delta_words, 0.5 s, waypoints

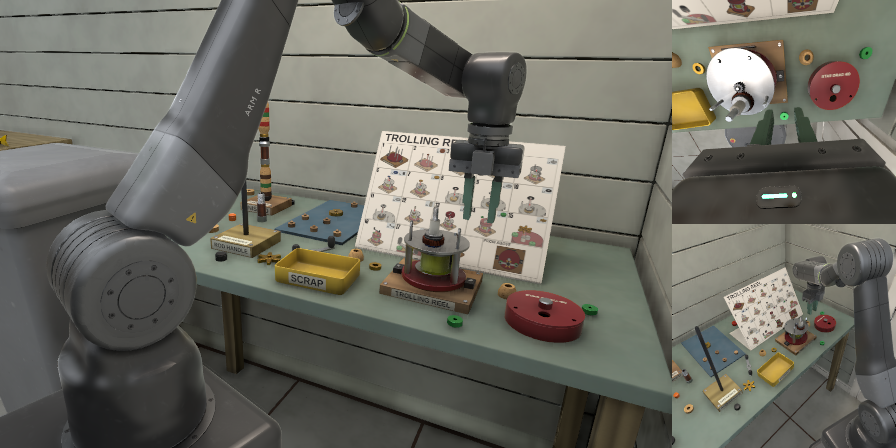R 252 242 757, 0 100 0, 90 0 -43, 29. Base. Camera 417, 1 33 94, 100 -2 0

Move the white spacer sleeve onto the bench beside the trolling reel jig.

R left 65 up 15 away 37 tipaway 0
